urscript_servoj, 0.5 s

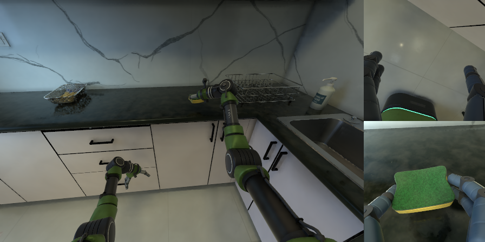R joints 6 65 60 -127 81 -115, 918 -191 939, 85 13 -51, 16 -99 0, 76, tips 0 -47 146, 12 45 146, -12 47 147. L joints 7 34 54 43 -74 98, 710 225 454, 9 -3 -100, 40 -91 7, 126, tips 0 75 145, 12 -74 147, -12 -74 147. Torso joints 271. Camera 124 -9 1296, 83 -8 -55, -10 -99 0
servoj([0.1064, 1.1410, 1.0391, -2.2109, 1.4060, -2.0073]) # right
rq_move(102) # right
set_thumb([0.000, -0.047, 0.146]) # right
set_index([0.012, 0.045, 0.146]) # right
set_middle([-0.012, 0.047, 0.147]) # right
servoj([0.1305, 0.5989, 0.9348, 0.7428, -1.2928, 1.7021]) # left
rq_move(0) # left
set_thumb([0.000, 0.075, 0.145]) # left
set_index([0.012, -0.074, 0.147]) # left
set_middle([-0.012, -0.074, 0.147]) # left
set_torso([0.271])

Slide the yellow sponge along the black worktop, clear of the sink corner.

servoj([-0.1359, 1.1739, 0.9555, -2.4316, 1.1529, -1.8637]) # right
rq_move(132) # right
set_thumb([0.000, -0.043, 0.146]) # right
set_index([0.012, 0.043, 0.147]) # right
set_middle([-0.012, 0.043, 0.147]) # right
